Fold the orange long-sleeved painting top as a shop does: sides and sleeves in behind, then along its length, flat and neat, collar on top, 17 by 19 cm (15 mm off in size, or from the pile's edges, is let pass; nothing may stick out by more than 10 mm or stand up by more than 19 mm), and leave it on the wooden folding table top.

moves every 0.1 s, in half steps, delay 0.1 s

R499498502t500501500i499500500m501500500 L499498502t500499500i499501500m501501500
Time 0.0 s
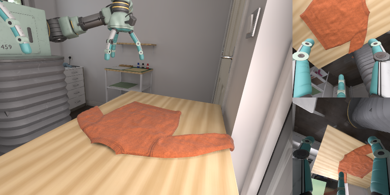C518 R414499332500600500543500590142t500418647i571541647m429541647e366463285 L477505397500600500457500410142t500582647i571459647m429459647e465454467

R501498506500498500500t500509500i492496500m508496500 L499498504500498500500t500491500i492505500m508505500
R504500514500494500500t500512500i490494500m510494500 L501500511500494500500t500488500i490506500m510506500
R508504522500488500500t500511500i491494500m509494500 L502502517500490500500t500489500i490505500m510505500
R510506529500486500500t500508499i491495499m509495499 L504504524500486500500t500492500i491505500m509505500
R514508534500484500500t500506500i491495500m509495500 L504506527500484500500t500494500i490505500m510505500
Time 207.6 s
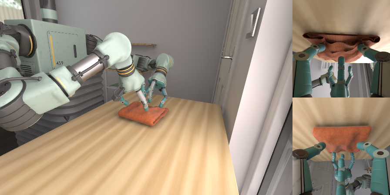C518 R496547387527583548446471579069t500447646i546526646m480512647e430528321 L509557413469574441593535496060t500555647i547473647m496498644e496523511

R498498499499500502500t500505500i496498500m495503500
R498500499495500503500t500512500i489494500
R500500500491500505500t500512500
R500500500488498506500t500512500i490494500
R500502500487498507500t500512500i490494500
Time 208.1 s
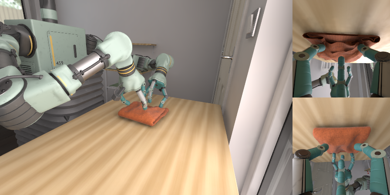C518 R497547387525585546446473580058t500459646i536521646m476514647e432526321 L509557413469574441593535496060t500555647i547473647m496498644e496523511

R501502498485498509500t500511500i490494500
R501502498482498509500t500506499i492495498m508495497
R501502498481498511500t500502500i498499500m499500500
R501504498481498511500t500504499i495497499m504498498
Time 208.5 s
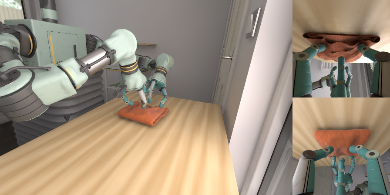C518 R497548387519591537447478582040t500470646i526515645m479512645e436520323 L509557413469574441593535496060t500555647i547473647m496498644e496523511

R500504500481498511500t500512496i486492495m511493494
R501502498481498511500t500501500i498499500m501500500
R500502497480500509500t500496502i503502502m494504503
R500500497482500509500i507504503
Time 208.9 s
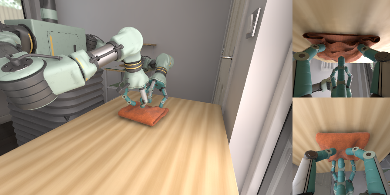C518 R497549386513595528447483583028t500476645i519511644m483510644e440514325 L509557413469574441593535496060t500555647i547473647m496498644e496523511

R498500499484500507500m494503502
R498500499488498506500
R500500500491498505500
hold
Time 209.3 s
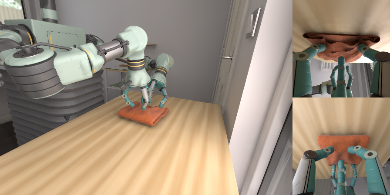C518 R497550386509598519447489584041t500471647i525514646m475514647e443510328 L509557413469574441593535496060t500555647i547473647m496498644e496523511

hold
hold
hold
R496502499
R497506500
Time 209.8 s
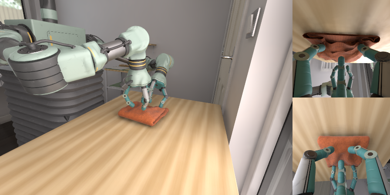C518 R498550386507598517447489584042t500471647i525514646m475514647e444510328 L509557413469574441593535496060t500555647i547473647m496498644e496523511

R498512499
R498514499
R498518499
R497518500
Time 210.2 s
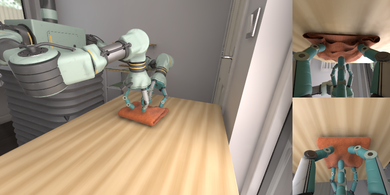C518 R498553386507598517447489584042t500471647i525514646m475514647e444512328 L509557413469574441593535496060t500555647i547473647m496498644e496523511

R497520500
R497520500
R497522500
R497520500e498524506
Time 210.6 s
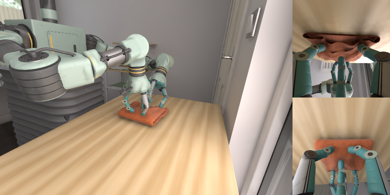C518 R498557386507598517447489584042t500471647i525514646m475514647e443514328 L509557413469574441593535496060t500555647i547473647m496498644e496523511

R497520500
R497518500
R497514500
R497512500
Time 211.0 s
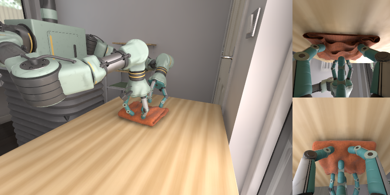C518 R497560386508598517447489584041t500471647i525514646m475514647e442517329 L509557413469574441593535496060t500555647i547473647m496498644e496523511

hold
Ri501501501
hold
Ri502501501
Rt500499500
hold
Ri502502501
Rm500501499
Ri503502501
hold
hold
Rm500500501
hold
Rt500498501
hold
Rm499500500
Ri503502501
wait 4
R498494499
R497490497
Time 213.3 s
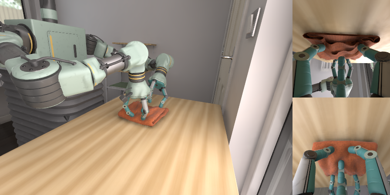C518 R497561386508598517447489584042t500471647i525514647m475515647e442518329 L509557413469574441593535496060t500555647i547473647m496498644e496523510

R497482497
R496476499
R497470500i502501500
R497466497i501500500
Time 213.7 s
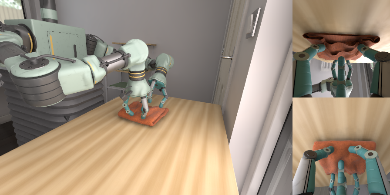C518 R497558386507598517447489584044t500470647i527516647m475515647e443516329 L509557413469574441593535496060t500555647i547473647m496498644e496523511

R497466495t500501499i499499499
R495468493i498499499
R495470491
R493472489
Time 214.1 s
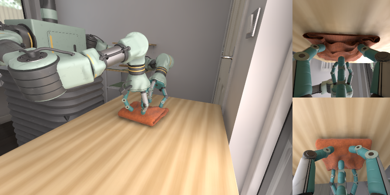C518 R497553385507598517447489584043t500471646i526515646m475515647e443512328 L509557413469574441593535496060t500555647i547473647m496498644e496523511

R493476489
R493480492
hold
R497492497
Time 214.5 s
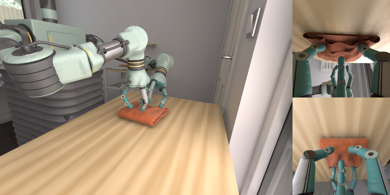C518 R496550383507598517447489584043t500471646i526515646m475515647e442510326 L509557413469574441593535496060t500555647i547473647m496498644e496523511

hold
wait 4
L497492497
L498486499
L497480500
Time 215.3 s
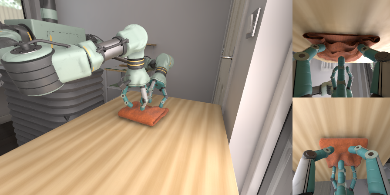C518 R496549383507598517447489584043t500471646i526515646m475515647e442510326 L509556413469574441593535496060t500555647i547473647m496498644e496523510

L499476502
L499474502
L499474502
L501476506
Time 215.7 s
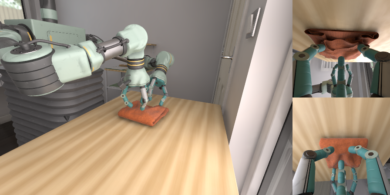C518 R496549383507598517447489584043t500471646i526515646m475515647e442510326 L510552414469574441593535496060t500555647i547473647m496498644e497521511

L501478511
hold
L499490504
hold
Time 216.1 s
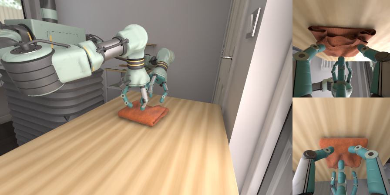C518 R496549383507598517447489584043t500471646i526515646m475515647e442510326 L510550415469574441593535496060t500555647i547473647m496498644e497520512

hold
hold
L501492511t500492500i494503500m485491503
L507486523t500501500i501499500m459476503
L511484534t500511500i509495500m451472502
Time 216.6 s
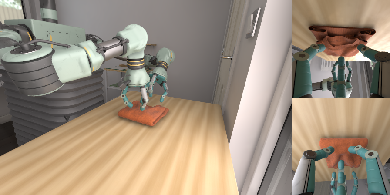C518 R496549383507598517447489584043t500471646i526515646m475515647e442510326 L510549416469574441593535496062t500551647i545474647m489494646e497519513

L511488534t500516500i513492500m460477499
L509492533501500498500
L510496532503500497500
L512496530
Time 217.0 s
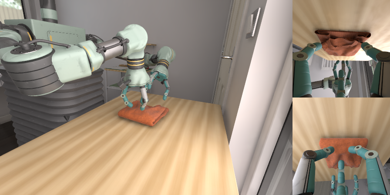C518 R496549383507598517447489584043t500471646i526515646m475515647e442510326 L513548422470575441594535496115t500566647i557467647m444468647e496517517

L510498529504500498500
L510498529504500498500
L509500528504502495500
L509500528
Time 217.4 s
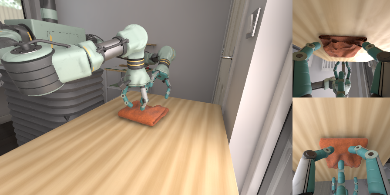C518 R496549383507598517447489584043t500471646i526515646m475515647e442510326 L515548427470576442594534497118t500567647i557466647m442467647e495516520

L507500526503500497500
L508500525504500498500
L508502522504500498500
L508502519
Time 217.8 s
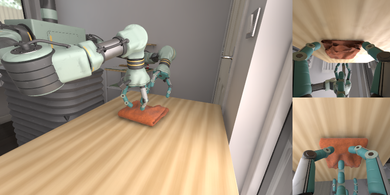C518 R496549383507598517447489584043t500471646i526515646m475515647e442510326 L517548432472578444595532497118t500567647i557466647m442467647e494514522

L505502517503500497500
L503500515
L503500513
hold
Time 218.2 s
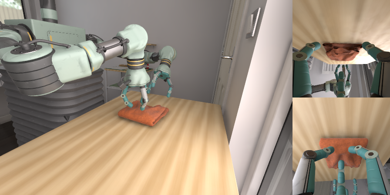C518 R496549383507598517447489584043t500471646i526515646m475515647e442510326 L518549435473579445595531497118t500567647i557466647m442467647e493514524

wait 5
L497498497
hold
hold
hold
R496492492t500495500i504502500m496502500 L499494502501500498500t500503500i503499500m497498500
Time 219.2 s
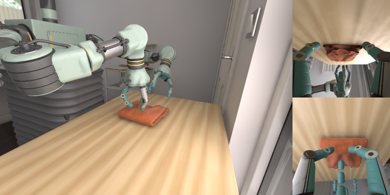C518 R496549383507598517447489584043t500471646i526515646m475515647e442510326 L519550435473579445595531497118t500567647i557466647m442467647e493514524

R495488483501498498500t500486500i511506500m488507500 L499492504t500511500i511494500m490494500
R494482475t500479500i518510500m482510500 L499490507503500497500t500514500i513493500m487493500
R494478469504496498500t500475500i522513500m478513500 L498490509504500498500
R493476464504496498500t500474500i524514500m476514500 L500488510505500497500m496498500
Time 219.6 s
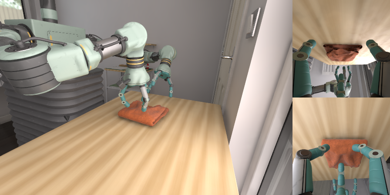C518 R496547380508598518446489583082t500450647i542524647m458524647e441509324 L519549436474580446595530497142t500581647i570459647m429460646e493513524

R491474460504494498500t500473500i524514500m476514500 L500486513
R491474454504494498500t500479501i521512500m479512500 L502484514505500497500
R491474451504492498500i514508499m486508499 L502484517505500497500
R491476447504492498500t500493500 L502484517505500497500
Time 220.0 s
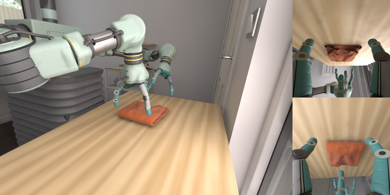C518 R495543373508597521443487581142t500421648i569540647m431540647e436506319 L520547439475582448596528498142t500582647i571459647m429459647e493511525

R491478444505492497500t500495499 L502484517505500497500
R491480441507492498500t500498499 L502482517507500495500
R491482438507492498500 L502480517507500495500
R490482436504492498500 L502480520508500496500
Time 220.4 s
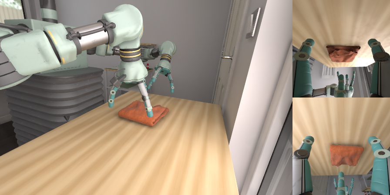C518 R494540363508596525439485578142t500418647i571541646m429541647e431504314 L520544442477584451597526499142t500582647i571459647m429459647e493508527

R490482436504492498500 L502480520508500496500
R490482436504492498500 L502482520508500496500
R489484437507492498500 L502482520507500495500
R489486437505490497500 L503482518505500497500
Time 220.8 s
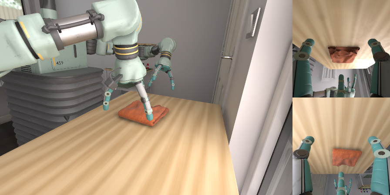C518 R492537352508596528435484574142t500418647i571541646m429541647e425501309 L521542445479587455597524500142t500582647i571459647m429459647e493505528

R489486437505490497500 L503482518505500497500
R491488438504492498500 L502482517505500497500
R492488442504492498500 L502484517507500495500
R491492447504494498500 L502486517
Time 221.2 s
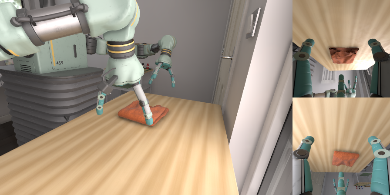C518 R491535340508594532430482569142t500418647i571541646m429541647e421499306 L522539449481589458598521501142t500582647i571459647m429459647e492502529

R492494450504494498500 L503486515505500497500
R491496454504494498500 L502486514504500498500
R493496458 L500488513504500498500
R493496464501496498500 L500490510504498498500
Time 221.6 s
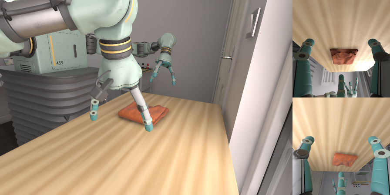C518 R490535332508594534428481567142t500418647i571541646m429541647e418498304 L523537451482590460598520502142t500582647i571459647m429459647e492500530

R495496471501496498500 L499490507
L499492504501500498500
R496498492
hold
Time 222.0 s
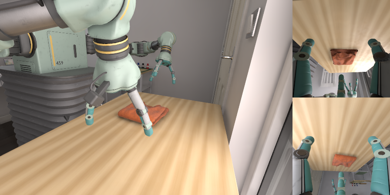C518 R490535329508593535427481565142t500418647i571541646m429541647e417497304 L523536452483591461598519502142t500582647i571459647m429459647e492500530

L497498500
hold
hold
hold
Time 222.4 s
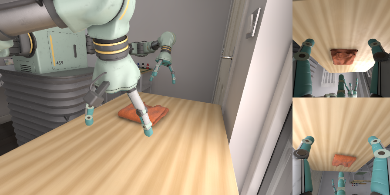C518 R490535329508593535427481565142t500418647i571541646m429541647e417497304 L523536452483590461598519502142t500582647i571459647m429459647e492500530

hold
L499498502
hold
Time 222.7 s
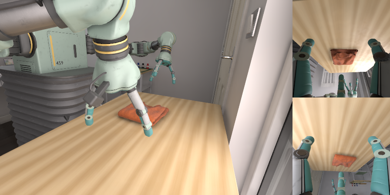C518 R490535329508593535427481565142t500418647i571541646m429541647e417497304 L523536452483590461598519502142t500582647i571459647m429459647e492500530

hold
hold
L497498500
done
